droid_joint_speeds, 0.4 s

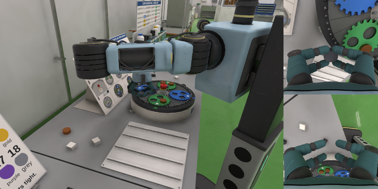R joints 73 80 -70 125 -91 95 38, 383 -309 155, 0 0 -100, -99 -11 0, 19, tips 19 -17 109, 19 18 109, -19 17 109, -19 -17 109. L joints 88 65 -98 137 -98 85 -50, 332 194 100, 0 1 -100, -53 -85 0, 4, tips 19 10 107, 19 -10 107, -19 -11 107, -19 11 107. Torso joints 681. Base. Camera -222 680 503, 66 -58 -47, -65 -76 3

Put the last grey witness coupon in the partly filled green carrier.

[0.00, 0.00, 0.00, 0.00, 0.00, 0.00, 0.00, 0.83, 0.000, 0.000, 0.000, 0.000, 0.000, 0.000, 0.000, 0.000, 0.000, 0.000, 0.000, 0.000, -0.02, -0.80, -0.03, -0.16, -0.03, -0.01, 0.08, 1.00, 0.000, 0.000, 0.000, 0.000, 0.000, 0.000, 0.000, 0.000, 0.000, 0.000, 0.000, 0.000, -0.001, 0.000, 0.000, 0.000]
